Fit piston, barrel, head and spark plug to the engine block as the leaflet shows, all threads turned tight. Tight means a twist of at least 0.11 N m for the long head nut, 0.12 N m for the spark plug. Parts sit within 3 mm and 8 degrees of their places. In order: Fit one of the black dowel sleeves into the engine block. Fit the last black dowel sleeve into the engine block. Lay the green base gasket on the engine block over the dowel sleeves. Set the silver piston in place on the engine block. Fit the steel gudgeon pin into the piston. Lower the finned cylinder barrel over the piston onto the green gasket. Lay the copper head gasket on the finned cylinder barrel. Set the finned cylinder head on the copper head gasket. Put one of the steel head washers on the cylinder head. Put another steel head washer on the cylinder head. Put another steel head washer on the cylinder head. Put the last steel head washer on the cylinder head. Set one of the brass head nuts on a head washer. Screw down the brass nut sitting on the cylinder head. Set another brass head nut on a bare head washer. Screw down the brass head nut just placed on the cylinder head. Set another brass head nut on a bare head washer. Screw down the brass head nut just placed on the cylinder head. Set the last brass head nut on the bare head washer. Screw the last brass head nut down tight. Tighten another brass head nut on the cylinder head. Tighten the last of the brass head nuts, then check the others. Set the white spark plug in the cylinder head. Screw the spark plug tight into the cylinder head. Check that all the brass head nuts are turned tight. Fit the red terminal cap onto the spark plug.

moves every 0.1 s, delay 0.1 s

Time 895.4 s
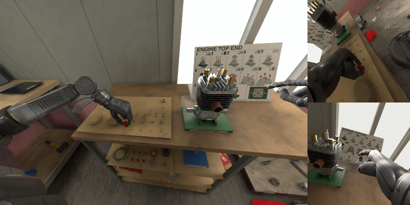C539 R592555306468582547530462587000t533578594i529610621m505540564r490538559l478537555e625519187 L461591326500600500401500510006t515469625i516439626m506457574r490459565l479461560e377551283 E525530

Lt502490496i502510496m500500498r500500498l500499498
Lt503483494i503516494m500500497r500500497l501500497
Lt502482494i503516494m500500497l501500497
Li503516494m500500497r500500497l501500497
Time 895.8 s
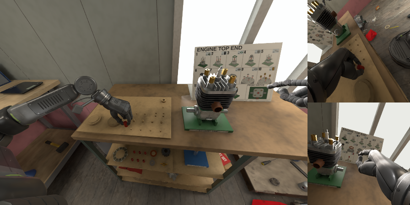C539 R592555306468582547530462587000t533578594i529610621m505540564r490538559l478537555e625519187 L461591326500600500401500510004t515468624i516440625m506457573r490459564l479461558e377551283 E525530

Lm500500497r500500497
Lm500500497l500500498
Lt503483494m500500497r500499497l500500498
hold
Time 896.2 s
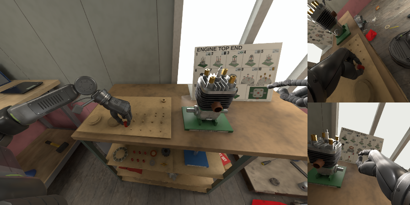C539 R592555306468582547530462587000t533578594i529610621m505540564r490538559l478537555e625519187 L461591326500600500401500510003t514467624i518441626m506456569r490459560l479461555e378551284 E525530

Li501517493m500500497r500499497l500499498
L500494499
L500484499t504483495m500500497r500499498
L506475500501498500500i501516494m500499498l500499499
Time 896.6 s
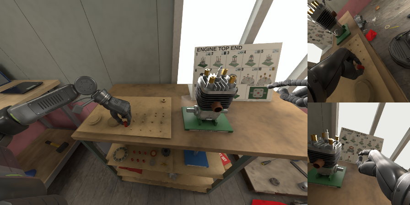C539 R592555306468582547530462587000t533578594i529610621m505540564r490538559l478537555e625519187 L461590326500600500401500510003t515467624i517441625m506456565r490458557l479460552e378551284 E525530

L516472501501494500500
L528471501500489500500
L538467502500485500500e517482524
Re500500500 L544465502500483500500e522477527
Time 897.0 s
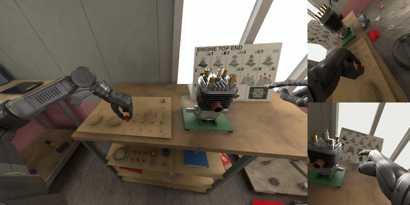C539 R592555306468582547530462587000t533578594i529610621m505540564r490538559l478537555e625519187 L466580327500600501400500502004t516467625i516441625m506455563r490458556l478459551e380549288 E525530

L546463502500482500500e526473528
L545465502500482500500
L546462503500482500500
L545464502500482500500
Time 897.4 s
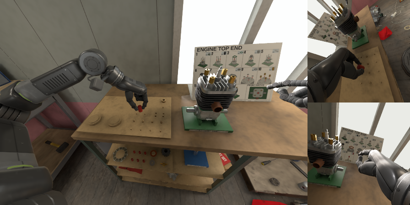C539 R592555306468582547530462587000t533578594i529610621m505540564r490538559l478537555e624519187 L484566328500600500402500479004t517467625i516441625m506455563r490458556l478459551e390539299 E525530

L546464501500481499500
L545464501500481499500e541462515
L545463502500482499500
L545463502501482500500t501483494m500499499r499499500l500499499
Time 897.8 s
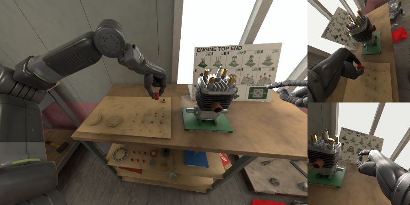C539 R592555306468582547530462587000t533578594i529610621m505540564r490538559l478537555e624519187 L503552329500600500411500455004t517467625i516441625m506455563r490458556l478459551e406526308 E525530

L546464502501481500500
L545464502500481500500
L544464502500482499500e553465494
L545466502501482499500e556467489
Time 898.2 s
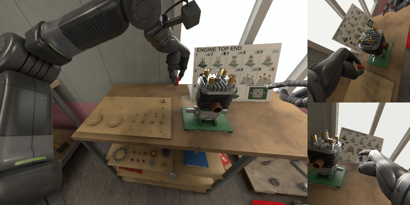C539 R592556306468582547530462587000t533578594i529610621m505540564r490538559l478537555e624519187 L521538330500600500425500434005t516467624i516441625m507454562r490457556l478458551e426511310 E525530

L547468502501482500500e560471486
L549475503500483500500e563478486
L551483503500485500500e563485484
L546493503501488500500
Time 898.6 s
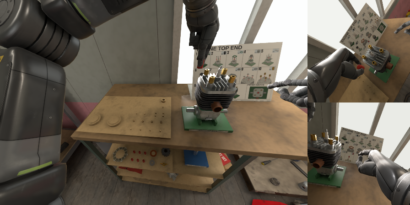C539 R591555306468582547530462587000t533578594i529610621m505540564r490538559l478537555e624519187 L540525331500600500444500417005t516467624i516441625m507454562r490457556l478458550e450499305 E525530

L535498502501491499500
L521499502501494499500
L508499501
hold
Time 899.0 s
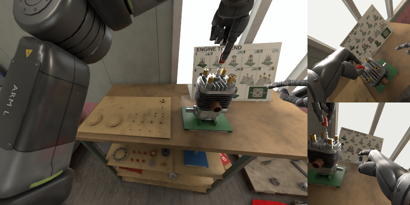C539 R591555306468582547530462587000t533578594i529610621m505540564r490538559l478537555e624519187 L555524332500600500456500410005t516467624i516441625m507454562r490457556l478458550e468497300 E525530

hold
hold
hold
hold
hold
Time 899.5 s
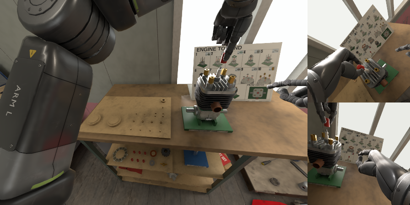C539 R591555306468582547530462587000t533578594i529610621m505540564r490538559l478537555e624519187 L556524333500600500456500410005t516467624i516441625m507454562r490457556l478458550e469497300 E525530

L497499500
L496499500
hold
hold
hold
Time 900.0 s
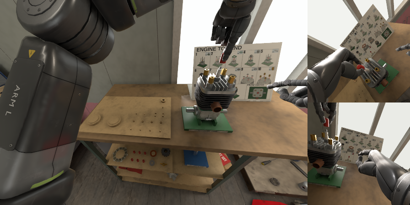C539 R591555306468582547530462587000t533578594i529610621m505540564r490538559l478537555e624519187 L556524333500600500456500410005t516467624i516441625m507454562r490457556l478458550e468497300 E525530

L499502498
L498506498
Lt500483494
hold
